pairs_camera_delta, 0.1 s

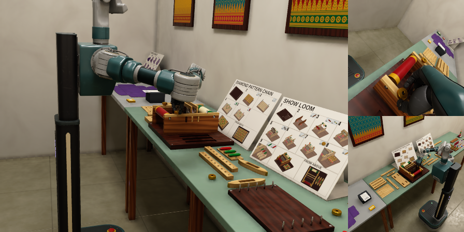R 17 -28 1737, -5 97 25, -56 -23 79, 18, tips 16 25 125, 16 70 125, 7 44 69, -10 41 63, -22 40 56. Base. Camera 1348, 5 -97 -25

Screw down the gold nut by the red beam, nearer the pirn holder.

position x=+1 y=+0 z=+0 grip=-7 thumb thumb_x=-17 thumb_y=+6 thumb_z=+0 index index_x=+15 index_y=-6 index_z=+0 middle middle_x=+0 middle_y=+0 middle_z=+0 ring ring_x=+0 ring_y=+0 ring_z=+0 little little_x=+0 little_y=+0 little_z=+0 | base forward=+0 left=+0 turn_left=+0.0
